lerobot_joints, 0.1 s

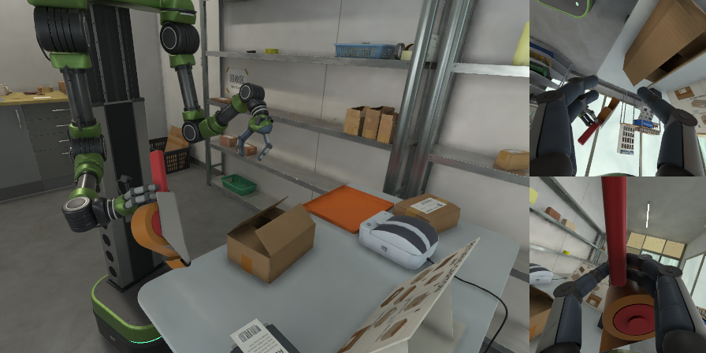R joints 34 -13 95 96 -84 -47, 509 -270 320, 85 22 48, 0 -91 42, 15, tips 0 -16 145, 12 17 146, -12 15 145. L joints 2 4 125 18 -88 -151, 510 132 322, 3 -53 -85, 97 21 -10, 54, tips 0 36 145, 12 -35 147, -12 -35 147. Torso joints 659. Base. Camera 1103 -705 666, -49 78 -39, 84 55 4
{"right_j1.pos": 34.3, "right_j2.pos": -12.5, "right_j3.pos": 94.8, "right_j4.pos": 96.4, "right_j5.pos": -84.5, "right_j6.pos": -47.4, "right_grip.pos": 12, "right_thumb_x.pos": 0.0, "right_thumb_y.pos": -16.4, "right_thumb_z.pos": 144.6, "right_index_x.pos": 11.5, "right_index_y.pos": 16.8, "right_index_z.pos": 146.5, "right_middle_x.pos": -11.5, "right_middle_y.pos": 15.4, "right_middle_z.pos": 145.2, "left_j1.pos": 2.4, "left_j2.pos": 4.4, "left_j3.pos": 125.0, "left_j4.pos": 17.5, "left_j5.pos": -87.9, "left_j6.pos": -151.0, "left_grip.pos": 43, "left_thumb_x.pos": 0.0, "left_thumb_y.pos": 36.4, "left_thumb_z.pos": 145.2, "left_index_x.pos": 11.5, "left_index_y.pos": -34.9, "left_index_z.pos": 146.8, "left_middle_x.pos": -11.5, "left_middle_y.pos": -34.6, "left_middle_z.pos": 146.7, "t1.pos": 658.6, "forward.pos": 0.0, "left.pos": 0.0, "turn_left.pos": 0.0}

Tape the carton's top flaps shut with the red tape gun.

{"right_j1.pos": 34.4, "right_j2.pos": -12.4, "right_j3.pos": 94.8, "right_j4.pos": 96.5, "right_j5.pos": -84.5, "right_j6.pos": -47.7, "right_grip.pos": 0, "right_thumb_x.pos": 0.0, "right_thumb_y.pos": 12.4, "right_thumb_z.pos": 129.8, "right_index_x.pos": 11.5, "right_index_y.pos": -11.0, "right_index_z.pos": 132.6, "right_middle_x.pos": -11.5, "right_middle_y.pos": -7.2, "right_middle_z.pos": 134.7, "left_j1.pos": 2.4, "left_j2.pos": 4.4, "left_j3.pos": 125.1, "left_j4.pos": 17.5, "left_j5.pos": -87.9, "left_j6.pos": -151.0, "left_grip.pos": 43, "left_thumb_x.pos": 0.0, "left_thumb_y.pos": 36.9, "left_thumb_z.pos": 145.5, "left_index_x.pos": 11.5, "left_index_y.pos": -35.2, "left_index_z.pos": 146.7, "left_middle_x.pos": -11.5, "left_middle_y.pos": -34.7, "left_middle_z.pos": 146.6, "t1.pos": 658.8, "forward.pos": 0.7, "left.pos": 61.3, "turn_left.pos": -4.3}
